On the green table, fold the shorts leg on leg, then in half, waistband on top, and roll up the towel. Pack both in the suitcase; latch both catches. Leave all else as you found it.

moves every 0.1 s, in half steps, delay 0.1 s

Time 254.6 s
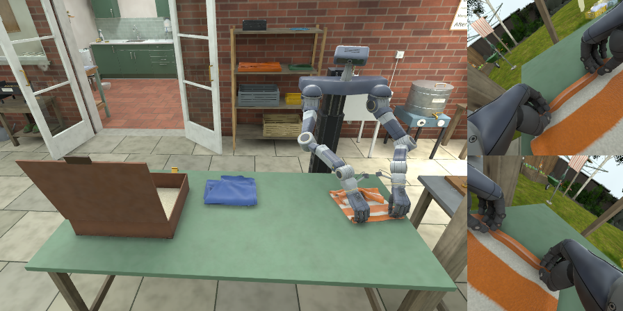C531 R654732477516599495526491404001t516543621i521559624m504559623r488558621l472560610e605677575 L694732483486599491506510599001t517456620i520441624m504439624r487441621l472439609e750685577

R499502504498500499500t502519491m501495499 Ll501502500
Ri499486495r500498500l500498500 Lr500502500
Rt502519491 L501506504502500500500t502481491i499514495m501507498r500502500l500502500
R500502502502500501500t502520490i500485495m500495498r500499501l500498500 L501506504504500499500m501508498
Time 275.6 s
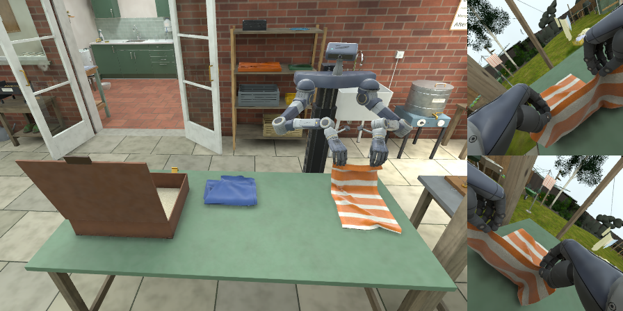C531 R646693541514595472509471405000t516544622i520558626m504554625r488551622l473552610e574673625 L686693539483595474521529593000t516456622i519441626m504442626r487449621l472447609e765677615

R501518520502500500500 L501518520502500500500
R502538536 L502536536
R504542542504500499500 L503540540502500500500
R501540541 L503540540504500501500
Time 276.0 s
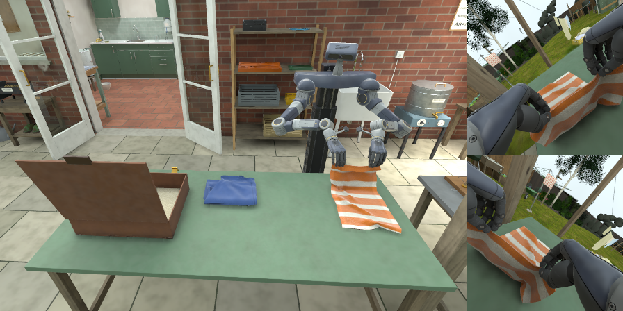C531 R646697545514595473509472405000t516544622i520558626m504554625r488551622l473552610e574677628 L686697542483595475522528593000t516456622i519441626m504442626r487449621l472447609e766680618

R503538540504500501500e495522524 L503540538504500501500
R503538538504500501500e495518522 L501536539504500499500
R501536539504500499500 L503534538504500499500
R501534541504500499500 L503534538504500499500e508518525
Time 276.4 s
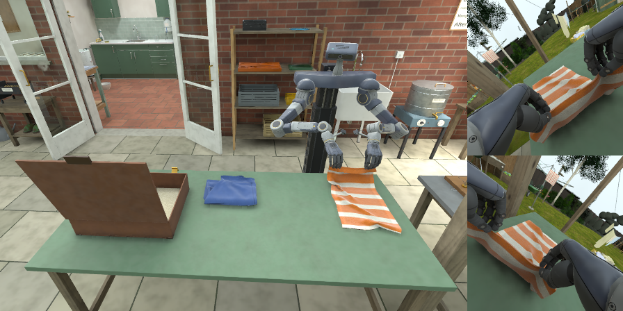C531 R646706553514596476509474404000t516544622i520558626m504554625r488551622l473552610e572683634 L686706551483596478522526594000t516456622i519441626m504442626r487449621l472447609e767687625

R503530538 L503532538504500499500
R503530538504500499500 L503530538
R503528538 L503528538502500500500
R502526536502500501500 L501526539504500499500
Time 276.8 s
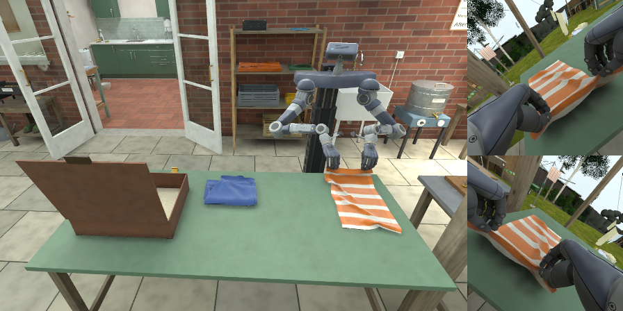C531 R647714562515596478509477403000t516544622i520558626m504554625r488551622l473552610e572688641 L687714559483597480521523595000t516456622i519441626m504443626r487449621l472447609e768692631

R502524536502500501500e497512523 L502526536
R500524537504500499500e496510526 L502524536502500500500
R500524537e496514528 L502522536
R502522536 L502522536504500499500
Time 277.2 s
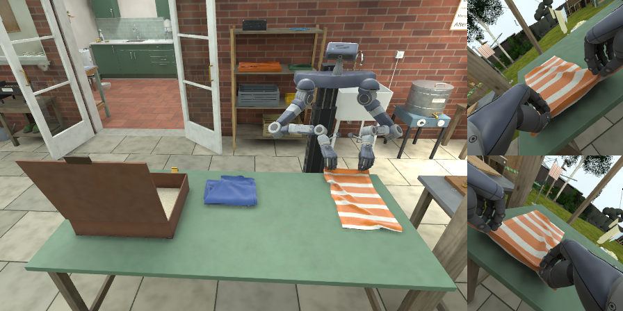C531 R647720570515597480509479403000t516544622i520558626m504554625r488551622l473552610e571692647 L688720567483597482522522595000t516456622i519441626m504442626r487449621l472447609e769697639

R502520536502500501500 L502520534
R501516533 L501516533e508504525
R503508520502500500500 L501508520e507500513
L500502508
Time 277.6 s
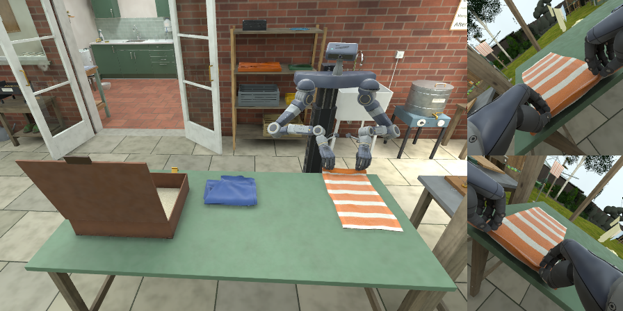C531 R648724578514597481509480402000t516544622i520558626m504554625r488551622l473552610e571695653 L688724575484597483522520596000t516456622i519441626m504442626r487449621l472447609e770699645

R500500502
hold
hold
hold
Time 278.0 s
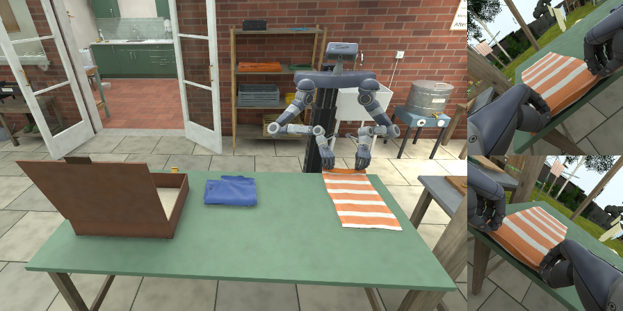C531 R648725578515597482509480402000t516544622i520558626m504554625r488551622l473552610e571695654 L688725576484597484522520596000t516456622i519441626m504442626r487449621l472447609e770699646

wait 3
R499500494514500499500 L503500493515500501500
R499500488526500498500 L501500487529500499500
R500500484533500499500 L498500484533502499500
R498500484533500499500 L500500484530500497500
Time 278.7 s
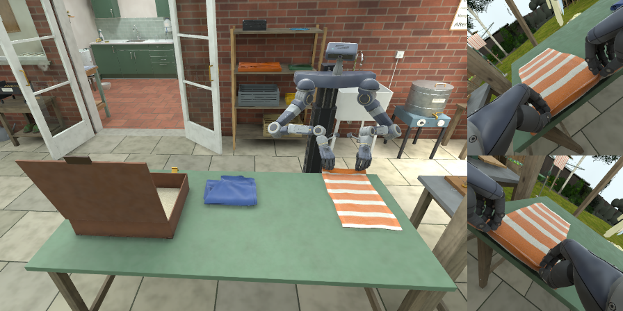C531 R648725577515598492509490401000t516544622i520558626m504554625r488551622l473552610e572693649 L688725575484599494522509597000t516456622i519441626m504443626r487449621l472447609e769697640

R500500484530500497500 L501498485530500497500
R501500485528500498500e507470451 L501500485530500497500
R499500486530500497500 L500502484531500499500
R498502484531500499500 L498504484529500499500
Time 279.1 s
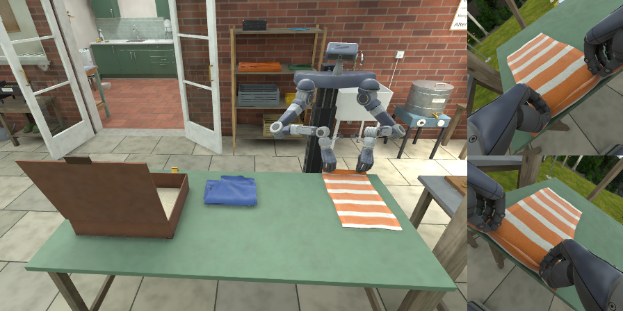C531 R648725574517597516509514401000t516544622i520558626m504554625r488551622l473552610e573687637 L688725571486597518522485596000t516456622i519442626m504443626r487449621l472447609e766691628

R500506482531500499500 L498506482528500498500
R500508482528500498500 L500506482528500498500r500501500e476470458
R498508484526500498500 L500508484526500498500e477472462
R499510486524500498500 L499510486524500498500
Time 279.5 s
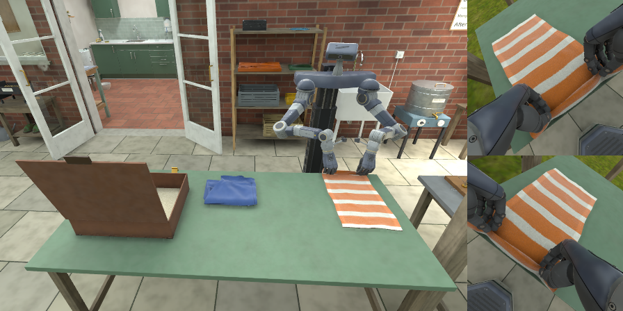C531 R647726571518591538509537408000t516544622i520558626m504554625r488551622l473552610e578682628 L688726568487591540522463590000t516456622i519442626m504443626r487449621l472447609e762686619

R499508486522500497500 L499510486522500499500
R499510486520500497500 L499510486520500499500
R497512486516500500500 L499512488518500498500
R499510488515500501500 L499510488514500499500
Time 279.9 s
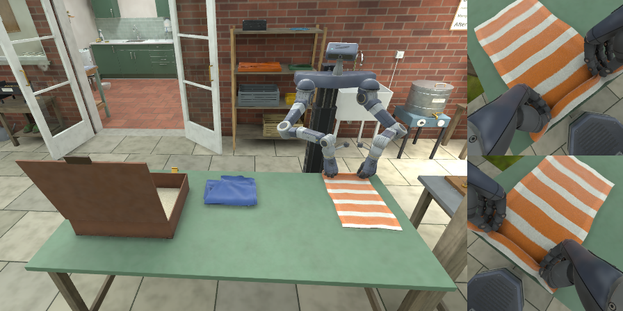C531 R647728568520582554510553416000t516544623i520558626m504554624r488551622l473552610e583680622 L687728565488582556521447582000t516456623i519442626m504443626r488450621l472447609e756682613

hold
R500502500
hold
L500502502
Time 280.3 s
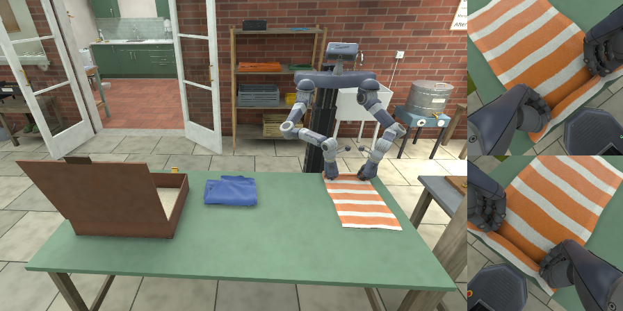C531 R647730566519578559510559420000t516544623i520558626m504554624r488551622l473552610e586679619 L687729563488578561521442578000t516456623i519442626m504444625r487450621l472447609e753681610

hold
hold
R500498502486500501500t502524488i500482493m500494497l500501500
R501498504472500502500t501514494i500487495m500497498r499502500l499503500
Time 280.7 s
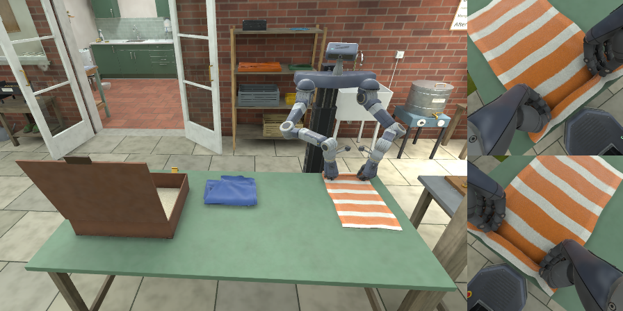C531 R647730566519579558510557419000t516544623i520558626m504554624r488551622l473552610e586679619 L687730563488578561521442579000t516456623i519442626m504444625r487450621l472447609e753681610

R501498506467500501500t499500500i501495499m500501500r500505500l499507500e470512530
R503496503467500501500t498492502i500500499m500504501r500508500l501506500
R503498503469500501500t498490502i500500499m500505501l500505500
R501498504472500502500t498489501i500502499m500506500r500505500l500505500
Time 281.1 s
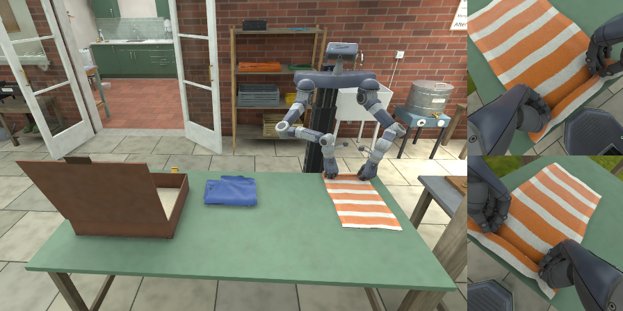C531 R647730566518591537509536407003t516540624i521558625m504557625r488557621l473558610e580681626 L687730563488578561521442579000t516456623i519442626m504444625r487450621l472447609e753681610

R501498504474500502500t499492501m500503500r500503500
R501498504474500502500t500494500l500504500
R501498506469500501500t500499500
R501496506464500502500i500501500r500501500e485524542
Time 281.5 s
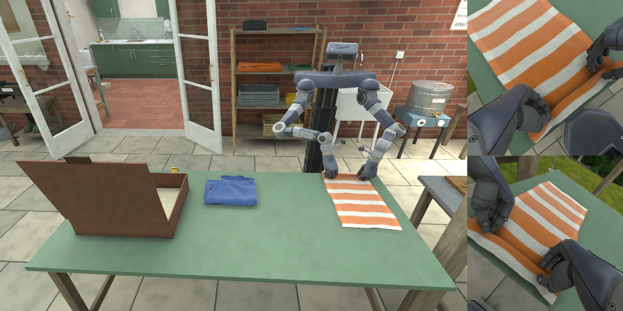C531 R647730565517597516509515402015t515530625i521560625m504561625r488561621l472563610e577686632 L687730563488578561521442579000t516456623i519442626m504444625r487450621l472447609e753681610

R500496508462500503500t500502500
R500498508462500503500m500501500r500501500
R502500508464500502500r500501500
R502498508466500502500t501502500e504534551
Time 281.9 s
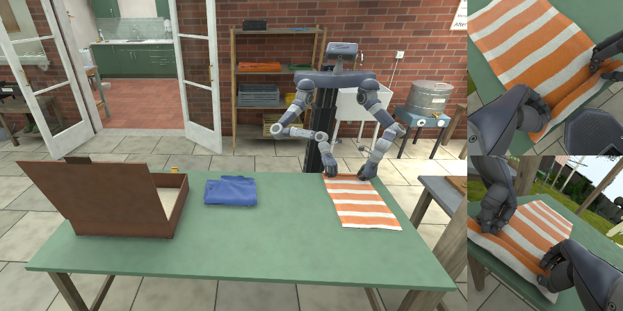C531 R647729566515598487509486401015t515531625i521561625m504561625r488561622l472564610e574693644 L687730563488578561521442579000t516456623i519442626m504444625r487450621l472447609e753681610

R502492508 L500500502502500500500
R500490510500500500500
R499494515515500501500
R500498518525500500500
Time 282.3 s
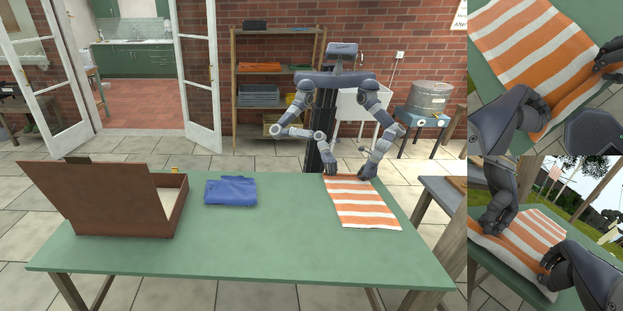C531 R648727567515597479509477403013t515533624i521561625m504562625r488562622l472564610e574697650 L687730563489578562521441578000t516456623i519442626m504444625r487450621l472447609e752681610

R501502512531500499500t500499500
R501506506533500499500
R500508502532500497500
R500506502530500497500t500499500i500501500l500501500e504474462
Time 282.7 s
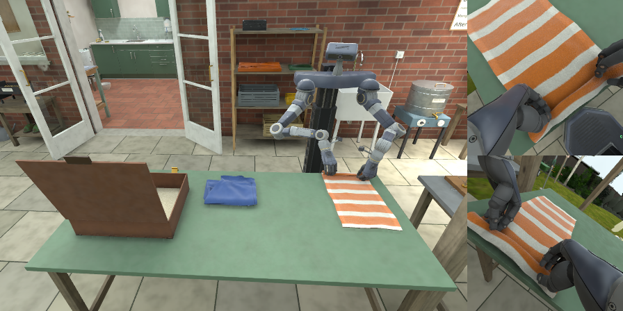C531 R648729570516599502509500400014t515532624i521561625m504562625r488562622l472564610e574692643 L687730563489578562521441578000t516456623i519442626m504444625r487450621l472447609e752681610

R501506504512500499500
R501504506494500501500
R501502506492500500500
hold
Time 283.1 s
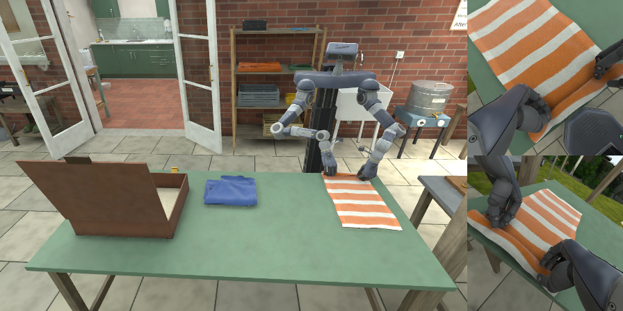C531 R648730571516598508509507401015t515532625i521562625m504562625r488562622l472565610e574690639 L687730563489578562521441578000t516456623i519442626m504444625r487450621l472447609e752680610

hold
hold
Rm500501500
hold
hold
R500502502
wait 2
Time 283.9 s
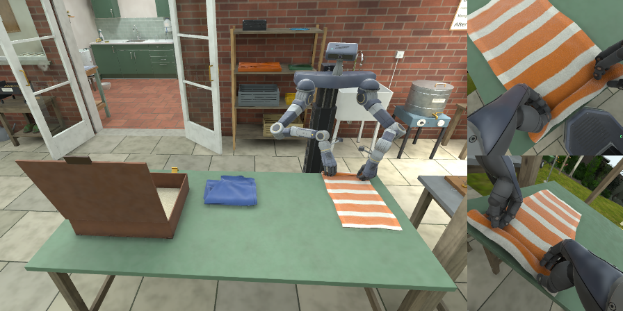C531 R648730571516598507509506401015t515532624i521562625m504562625r488562622l472565610e574690640 L687730563489578562521441578000t516456623i519442626m504444625r487450621l472447609e752680610

Rm500501501
Ri500500501 L500500502498500500500i501518493
L500500502486500501500t502482492i501514495m500507497r500498500l500499500
L501500504472498502500t500496499i501506498m500502499r500495500l500496500
L499498506466500502500t498506502i501501500m500499500r500493500l500494500
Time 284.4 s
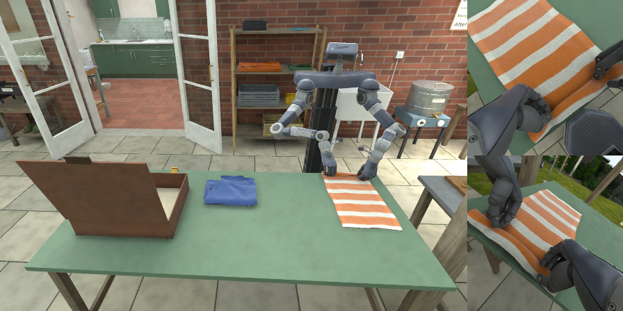C531 R648730571516598507509506401015t515532624i521562626m504562625r488562622l472565610e574690640 L687730563488581558521445581000t517456623i520443626m504444625r487450621l472447609e754681611

L499496504466500502500t498509502i501498500m500497500r500493500l500493500e529516528
Ri499500500 L499496504470500503500t498510501
L499498504474500502500t498509501i500496500m500497500r500496500l500496500
L499498504474500502500t499507500
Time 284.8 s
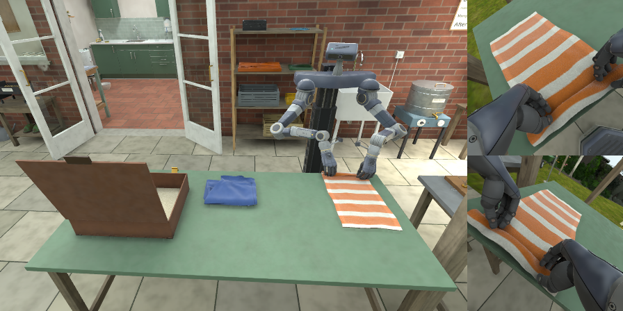C531 R648730571516598507509506401015t515532624i521562626m504562625r488562622l472565610e574690640 L687730563487592536522467592007t515464624i521442626m504442625r488442621l472440609e761686618

Ri500501499m500501501 L501498504474500502500t499506500m500498500r500498500l500498500
L501498506469500501500m500499500
L499498506464500502500i500499500m500499500r500499500l500499500
L500498508462500503500e514530552
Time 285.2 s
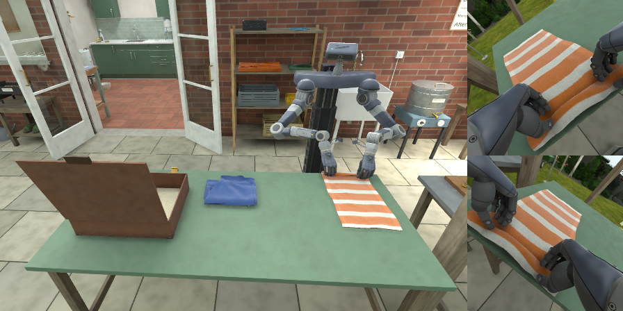C531 R648730571516598507509506401015t515532624i520562625m504562625r488562622l472565610e574690640 L687729563486598515522488597015t515470624i521440625m504439625r487439621l472437609e764691625

L502500508462500503500i500499500m500499500r500499500l500499500e513530555
Ri500500501 L502500508462500503500t500501500
L502500508466500502500t500498500
L500494508t500496499i500503499m500502499r500506500l500506500
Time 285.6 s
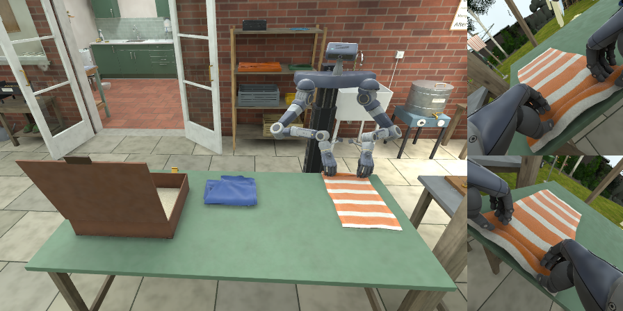C531 R648730571516598507509506401015t515532624i521563625m504562625r488562622l472565610e574690640 L687729563483598486522518596017t515471624i521439625m504439625r487438621l472436609e767698638

Ri501499500 L500492510500500500500t500497500i500501500m500501500r500500501l500500501
L502494516514500499500t500498500i500502500m500501500r500505500l500505500
L503498522524500498500t501494498i500503499m500502499r500503500
L502504516530500497500t500500501i500499500m500499500r500498500l500498500
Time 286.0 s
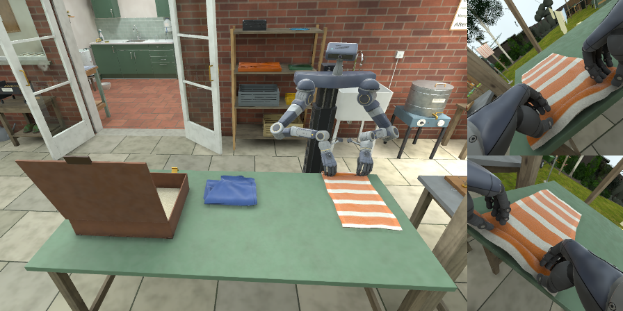C531 R648730571516598507509506401015t515532624i521562626m504562625r488562622l472565610e574690640 L687727565483597481522523595012t515467624i521440625m504440625r487441622l472439609e767700641

R500500502m500502501 L502506508532500497500
L501508504534500498500
L500508502531500499500t500503500i500498500r500497500l501497500e494472456
L499506504t500502500m500499500
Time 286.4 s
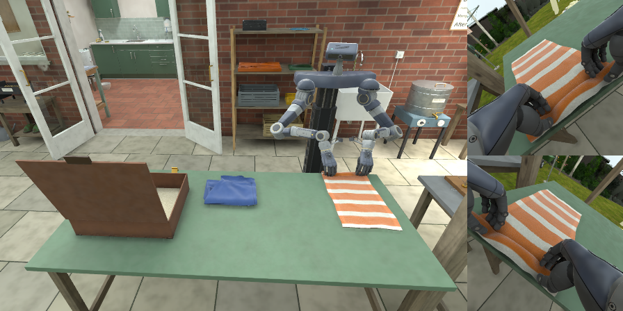C531 R648730571516598507509506401015t515532624i521561626m504562625r488562622l472565610e574690640 L687729568485599507522496598013t515467625i521440625m504439625r487439622l472437609e766695632

Ri499501500 L499504506498500500500t500501500i500499500
L501504504494500499500
hold
Rm500502500 L500500502
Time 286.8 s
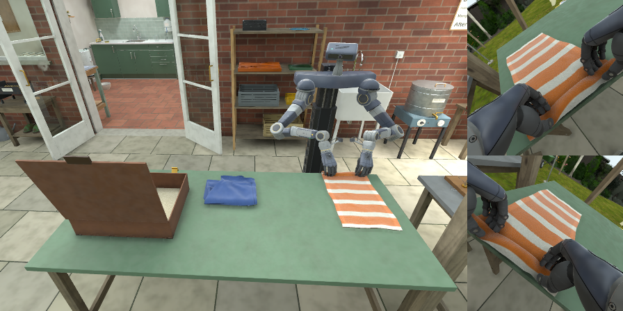C531 R648730571516598507509506401015t515532624i521562625m504562626r488562622l472565610e574690640 L687730569485598511522492597015t515468625i521438625m504438625r487437622l473435609e766694631

Ri500500499
L500498502498500500500
L500498502490500502500
L500496502482500502500
Ri500500501m500502501 L500496502478500501500
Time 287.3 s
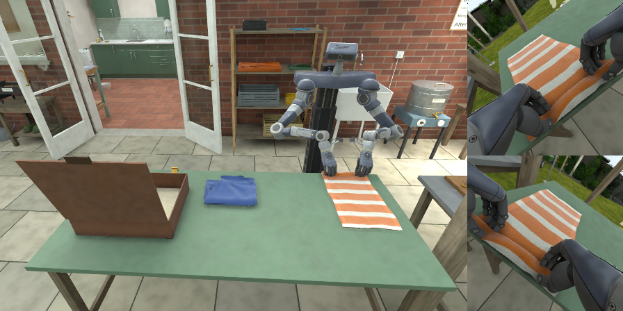C531 R648730571516598507509506401015t515532624i521562625m504562625r488562622l472565610e574690640 L687730569485598508522495597015t515468625i521438625m504438625r487437622l473435609e766695632

L500496502480500501500
L500496498486500501500
L499496494490500500500
Ri501500500m500501501 L500496492494500499500
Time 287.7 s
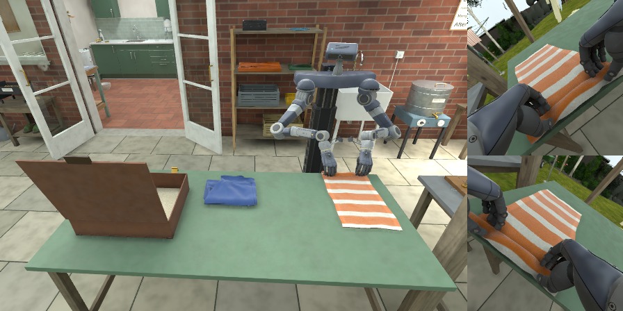C531 R648730571516598507509506401016t515532624i521562625m504563625r488562622l472565610e574690640 L687729568484599494522509597015t515468625i521438625m504438625r487437622l473435609e767698638

L500496492494500501500
L500498492494500501500
L501498494494500501500
L498498492
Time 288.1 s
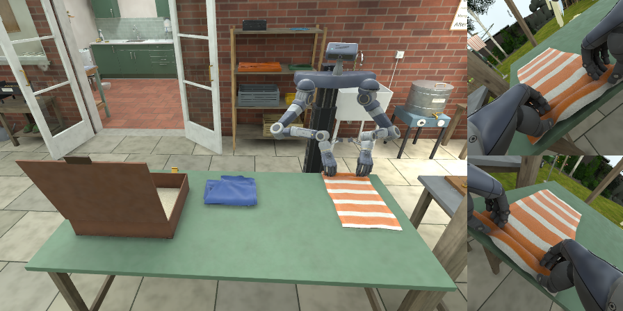C531 R648730571516598507509506401016t515532624i521562625m504563625r488562622l472565610e574690640 L687729566484598489522514597015t515468625i521438625m504438625r487437622l473435609e767699639

L500498492
Rm500500501 L500500490
L500500490
L500498492
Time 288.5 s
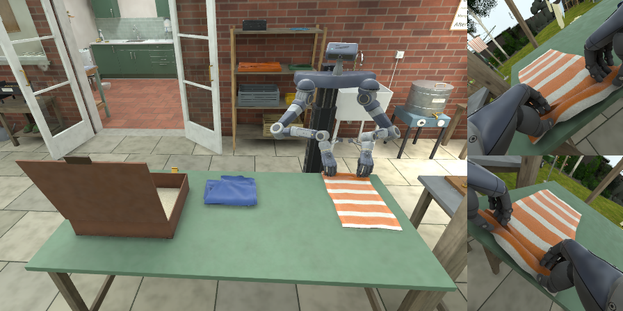C531 R648730571516598507509506401016t515532624i521562625m504562626r488562622l472565610e574690640 L687729564483598488522516596015t515468625i521438625m504438625r487437622l473435609e766699638

Ri499500500 L500498492
Rm499501500
L500500500
hold
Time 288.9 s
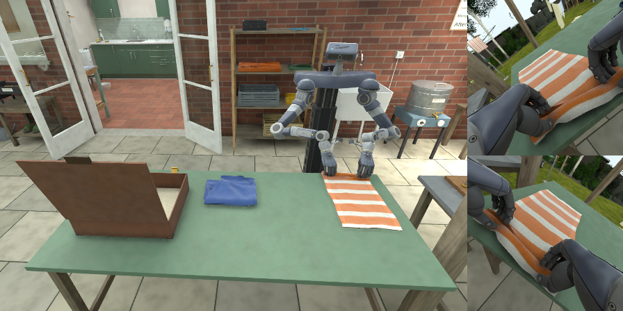C531 R648730571516598507509506401015t515532624i521562625m504562626r488562622l472565610e574690640 L687728562483598488522516596015t515468625i521438625m504438625r487437622l473435609e766698637

hold
Ri501500500 L499488502496500499500e503494495
Rm501500500 L499480506494500499500t500501499
L502484518500500500500
L502492526506500501500t500501500i500499500m500499500
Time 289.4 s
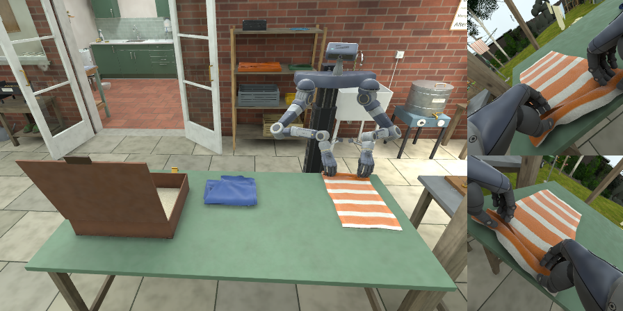C531 R648730571516598507509506401015t515532624i521562625m504562626r488562622l472565610e574690640 L687726562483598485522518596015t515468624i521438625m504438625r487437622l473435609e766697637

L501504520512500499500
L500512508516500498500
L500514500516500498500
L500514500516500498500
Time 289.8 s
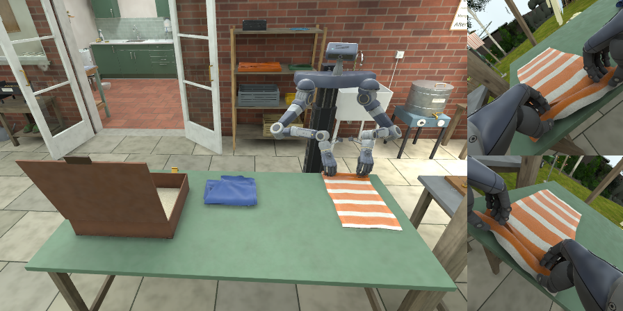C531 R648730571516598507509506401015t515532624i521562625m504562625r488562622l472565610e574690640 L687727566484598494522510597017t515470624i521437625m504437625r487437622l473435609e767697636

Ri499500500 L500512502512500499500
L502508501508500500500
Rm499500500
L500500500502500500500
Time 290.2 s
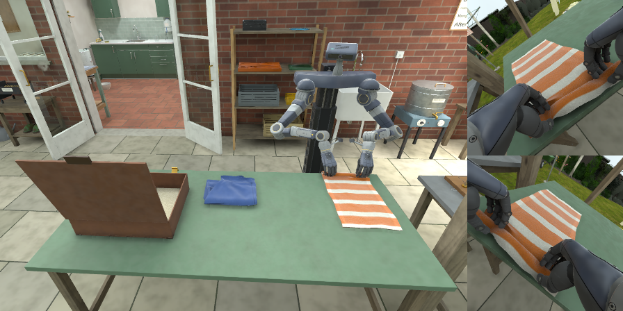C531 R648730571516598507509506401015t515532624i521562625m504562625r488562622l472565610e574690640 L687730566484599503522500598017t515470624i521437625m504437625r487437622l473435609e766695633

hold
hold
Lt500499500
Ri501500500 Lm500501500
R497500503t500497500i501504500m501503500r500503500l500503500 L503500503502500500500t500502500i500498500m501498501r500497500l500497500
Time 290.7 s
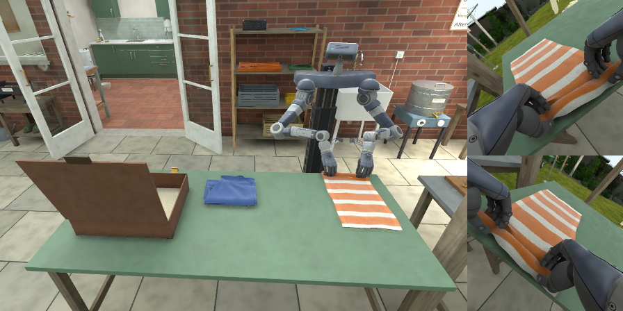C531 R648730571516598507509506401015t515532624i520562625m503562625r488562622l472565610e574690640 L687730566485599504522499598017t515469624i521437625m504437625r487437622l473435609e766695632

R493500506502500500500m501504500 L508500506506500499500t500503500m501497501
R494500508t500495500i500507500m501507500r500506500l500505500 L510500508510500500500t500505499i500496500m501494500r500495500l500495500
R496498509504500501500i500506500m500506500r500504500 L506500509510500500500t500503500m500494500
R499500513500500502500t500497500i500506500m500506500r500503500l500503500 L503502514t500503500i500497500m500495500r500497500l500497500e505494497
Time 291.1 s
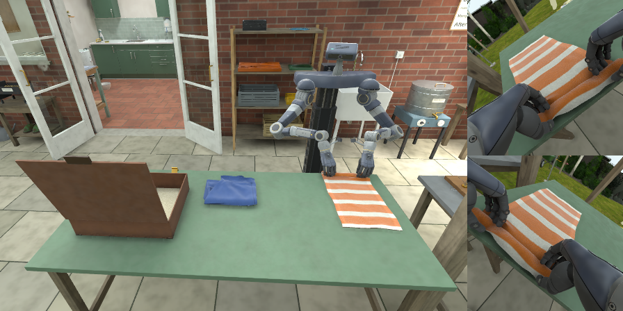C531 R647730572517598509509507401024t515528624i521567625m504567625r488566622l472569610e574690641 L688730567485598510522494597024t515473624i521434625m505433625r487433622l473431609e766694632

R500500516494500501500t500498500 L503502520496500499500i500498500m499496500
R501502520490500500500t500498500i499503500r500502500l500502500 L502502526490500500500t500502500i500498500m499497500r500499500l500498500
R501502522488500501500i499501500 L502504528488500501500i500498500r500499500
R501502522488500501500t500498500r500502500l500502500 L502504526488500501500t500502500i500498500m499498500r500499500l500498500
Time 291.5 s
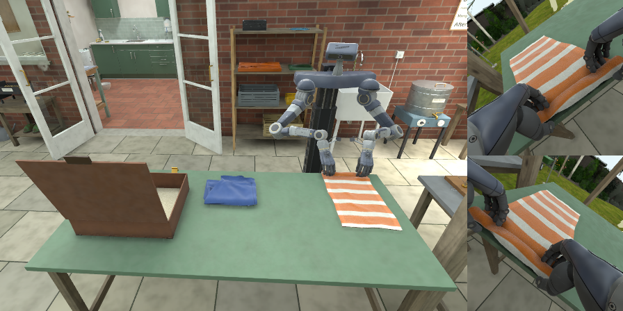C531 R647731575516599504509502400032t515525624i521573625m504572625r488569622l472571610e573692644 L689730571485599505522498597030t515475624i521431625m504429625r487431622l473429609e768695635

R501502522488500501500i500499500 L502504526490500500500r500499500
R501504522488500501500t500498500m499500500r500502500l500502500 L502504526490500500500t500502500i500498500r500499500
R501502520488500501500r500501500 L502504526488500501500m500500501r500499500l500499500
R500504518484500502500i500498500m499499500e496510536 L501504522482500502500
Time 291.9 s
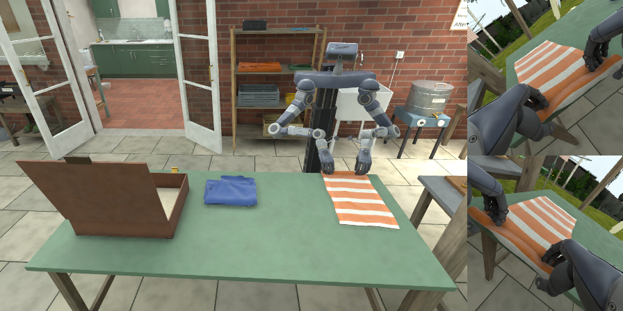C531 R647731579515599494509493401034t515524624i521573625m504573625r488571622l472573610e572696652 L689731576484599497522507597034t515477624i521428625m504427625r487429622l473427609e769699643

R499508515474500502500e499516549 L500508516472500502500m500501501
R500508508466500502500i500497500m500498500e504522561 L501510512466498502500t501498500i500501500m500501500r500504500l500504500
R500508508464502502500i500497500e507522564 L500510508464500502500t501493499i500504499m500502499
R500508508464502502500i500497500m501498500 L499510506464500502500t500498500i500501500
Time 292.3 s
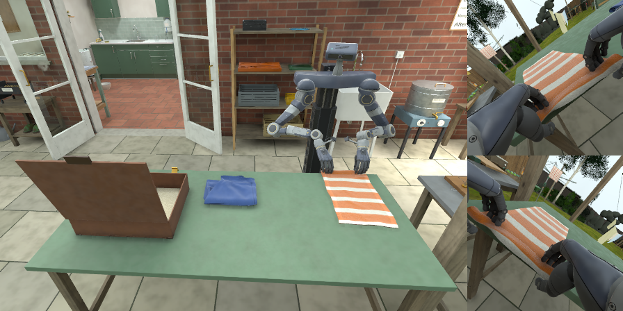C531 R647732581514595473509471405034t515523624i521572626m503572625r488571622l472574610e572699663 L690732578483595475521529593034t515476624i521428625m504427626r487430622l473429609e769703657

R501510506464500502500i499497500 L501510506464500502500t500502500i500501500m500503500r500498499l500497500e500506560
R500508502468498503500t500502500r500494500l500494500 L499508504468500503500t500502500m500500501r500501500l500501500e503500540
R500504500478500503500t501508499i500495499m500498500 L499504502478500501500t500495499i500503500m500501500l500501500e501498522
R500502498484500502500t500502500i500497500m500499500r500494500l501494500 L498502500484500502500t500498500m500503500r500503500e499500513
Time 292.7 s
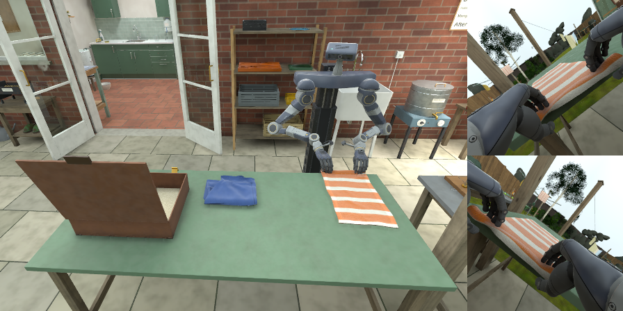C531 R647733581512586450510449415031t515524624i521571626m504570625r488569622l472571610e575703676 L690733578481586452521551583032t515476624i521429625m504428626r487431622l472430609e770705669

R500502498486500501500t501510497i500493498m500497499r500496500l501496500e502502510 L498502499486500501500t500500501r500503500l500502500
R501502498486500501500t501519494i500488497m500494498r500497500 L498502499486500501500t500495499i500504499m500503499r500503500l500502500e499502506
R500500498486500501500t503528489i499483495m500491497l500498500e500500500 L498500499486500501500t500499500i500503500m500503500l500502500
R502498500490500500500t502523491 L498498499490502500500t500496500i500504500m500505500r500504500l500504500e502498500
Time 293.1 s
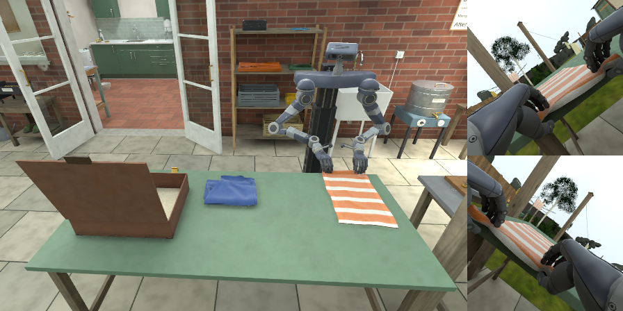C531 R647734580512579440510439421015t516536622i521565625m504566624r488563622l473566610e576704679 L689733577481579442520561577024t515471624i521433625m504431625r487434622l472432609e769705671

R500498498i499486496m500494499r500498500l500498500 L500498498e506494490
R499498496t503517493i500486496m500494499r500497500l500497500 L500496498i500504500m500505500r500504500l500504500e509494484
R499498496i500486496 L500496498t500497500i500504500m500505500e509496484
R499498496t503519492i500485495m500493498r500497500l500497500 L500496498t500497500i500504500m500505500e505496486
